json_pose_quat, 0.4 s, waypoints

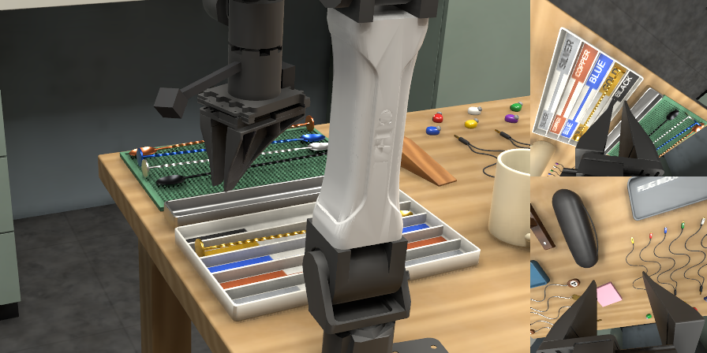R 398 -297 118, 0 -4 -100, -5 100 -4, 75. L 308 361 91, 1 -1 -100, 88 47 1, 16. Camera -536 584 500, 86 -28 -42, -29 -96 3
{"right": {"position": [0.398, -0.297, 0.118], "rotation": [0.001, 0.027, -0.999, 0.018], "gripper": 0.075}, "left": {"position": [0.308, 0.361, 0.091], "rotation": [0.008, 0.516, 0.856, 0.000], "gripper": 0.016}}

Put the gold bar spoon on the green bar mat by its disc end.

{"left": {"position": [0.289, 0.373, 0.064], "rotation": [0.003, 0.654, 0.756, 0.000]}}
